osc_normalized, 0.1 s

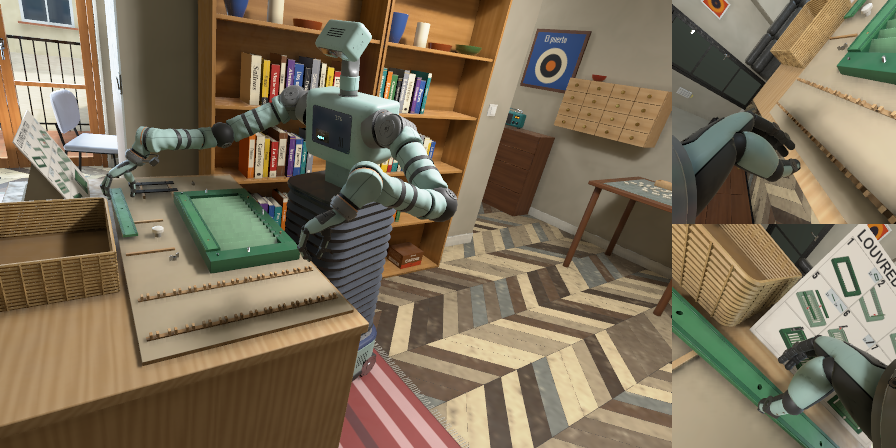R 672 -343 71, 1 3 -100, 97 -24 0, 53, tips 13 7 105, 20 72 106, 5 72 105. L 521 400 163, -1 0 -100, -94 34 1, 12, tips 12 -27 104, 20 -51 105, 6 -52 105. Base. Camera 1098 957 600, -69 -60 -40, -70 71 13

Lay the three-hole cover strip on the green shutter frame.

[-0.001, -0.002, -0.023, 0.000, 0.000, 0.000, -0.34, 0.000, 0.000, 0.000, 0.000, 0.000, 0.000, 0.000, 0.000, 0.000, 0.000, 0.000, 0.000, 0.000, 0.000, 0.000, 0.71, 0.000, 0.000, 0.000, 0.000, 0.000, 0.000, 0.000, 0.000, 0.000, 0.000, 0.000, 0.000]
